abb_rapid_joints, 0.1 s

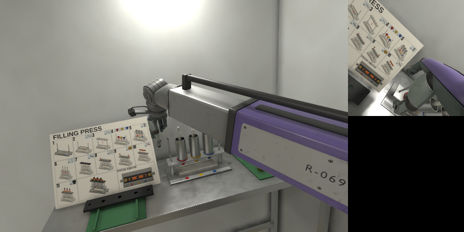R joints -31 101 165 -16 -68 27, 702 353 1072, 0 0 -100, 100 10 0, 72, tips 15 5 122, 24 91 122, 6 91 123, -9 31 78, -19 32 70. Torso joints 650. Base. Camera 8 356 1366, 95 -12 -29, -16 -98 -14
MoveAbsJ [-31.0,101.0,164.6,-16.1,-67.6,26.9], vmax, fine, tool0;
g_MoveTo 71.6;
Set_thumb [15.1,4.7,122.1];
Set_index [23.7,91.2,122.5];
Set_middle [6.2,91.3,123.1];
Set_ring [-8.5,31.5,78.1];
Set_little [-18.5,32.1,70.5];
Set_torso [650.1];
Set_base [0.0,0.0,0.0];

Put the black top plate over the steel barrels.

MoveAbsJ [-35.9,99.2,181.4,-19.7,-67.5,33.6], vmax, fine, tool0;
g_MoveTo 71.7;
Set_thumb [15.2,3.8,121.8];
Set_index [24.0,91.7,122.7];
Set_middle [6.2,91.8,123.1];
Set_ring [-8.5,31.4,77.7];
Set_little [-18.2,32.4,71.1];
Set_base [0.0,-0.1,0.0];
